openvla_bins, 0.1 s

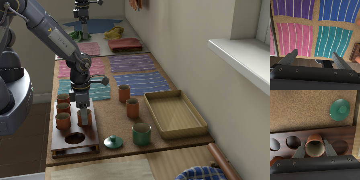R -188 101 1147, 2 89 45, 19 44 -88, 54. L -248 -284 1523, 1 89 45, 19 44 -88, 110. Base. Camera 676, -1 -89 -45

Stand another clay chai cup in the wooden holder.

128 129 128 128 128 128 119 128 128 128 128 128 128 255 128 128 128
